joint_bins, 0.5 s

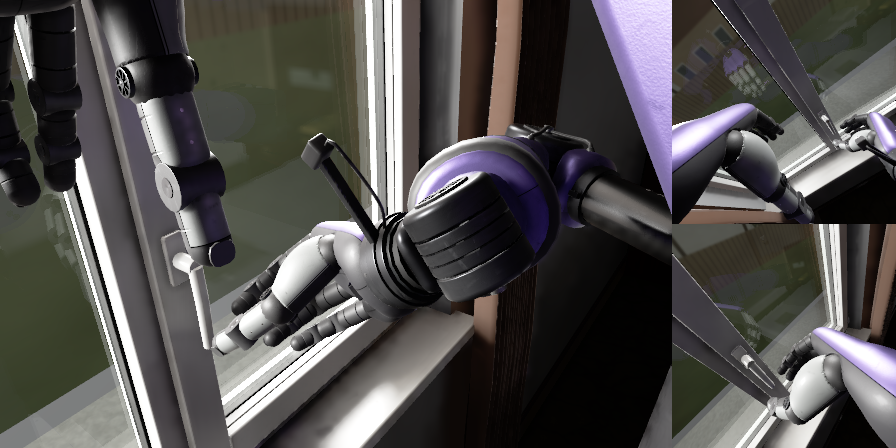R joints 94 31 -72 137 -131 117 -9, 669 -111 1248, 63 51 -59, 50 -84 -20, 58, tips 26 40 218, 37 124 220, 7 124 219, -22 125 213, -48 129 191. L joints 143 25 -85 101 104 -98 78, 558 67 1510, 0 0 -100, -100 0 0, 168, tips 26 19 216, 37 -182 218, 7 -183 219, -22 -184 213, -49 -181 180. Torso joints 474. Camera 207 243 1657, 58 -68 -45, -78 -62 -6

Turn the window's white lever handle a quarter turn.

190 102 48 123 138 128 199 89 128 128 128 128 128 128 128 128 128 128 128 128 128 128 128 128 128 128 129 128 128 129 255 128 128 128 128 128 128 128 128 128 128 128 128 128 128 128 130
